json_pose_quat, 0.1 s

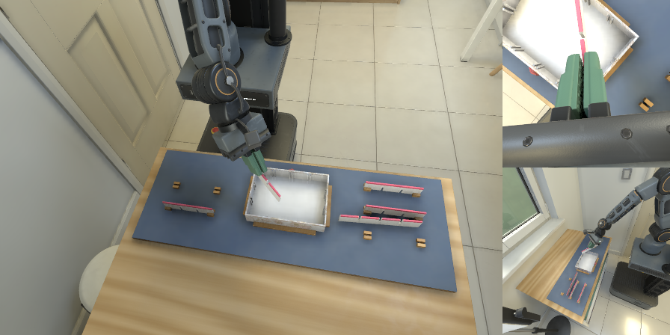R 483 228 139, 38 44 -82, 77 -64 2, 2. Base. Camera 809 346 684, -50 -20 -84, -23 97 -9
{"arm": {"position": [0.483, 0.228, 0.139], "rotation": [0.121, -0.861, -0.409, -0.279], "gripper": 0.002}, "base": [0.000, 0.000, 0.000]}

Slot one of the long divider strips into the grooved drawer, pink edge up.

{"arm": {"position": [0.481, 0.256, 0.140], "rotation": [0.180, -0.794, -0.517, -0.264], "gripper": 0.000}}
